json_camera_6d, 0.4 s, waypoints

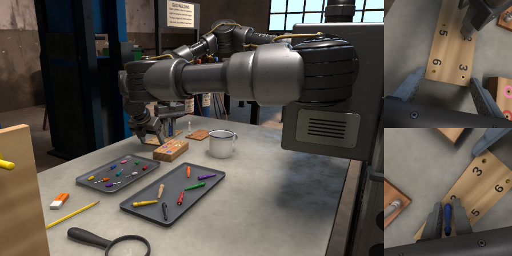R -90 22 1203, 0 96 29, -89 13 -43, 18. L -150 51 1129, 20 67 72, 92 12 -37, 75. Base. Camera 397, 0 -96 -29
{"right": {"position": [-0.090, 0.022, 1.203], "rotation": [0.447, 0.264, -0.855, -0.894, 0.129, -0.428], "gripper": 0.018}, "left": {"position": [-0.150, 0.051, 1.129], "rotation": [0.335, -0.735, 0.590, 0.920, 0.121, -0.372], "gripper": 0.075}, "base": [0.000, 0.000, 0.000]}

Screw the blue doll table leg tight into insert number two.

{"right": {"position": [-0.089, 0.021, 1.204], "rotation": [0.982, 0.054, -0.183, -0.191, 0.284, -0.940], "gripper": 0.018}, "left": {"position": [-0.150, 0.051, 1.129], "rotation": [0.335, -0.735, 0.590, 0.920, 0.121, -0.372], "gripper": 0.070}, "base": [0.000, 0.000, 0.000]}
